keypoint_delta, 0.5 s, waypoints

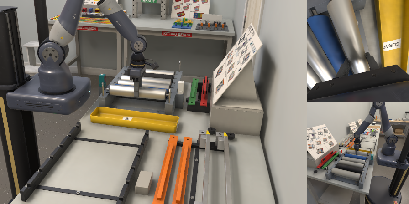R -55 578 1375, 0 100 -1, -17 -1 -98, 49. Base. Camera 666, 1 42 91, 100 -3 0

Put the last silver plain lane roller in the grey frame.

R500521499498500492501500511 B500500500
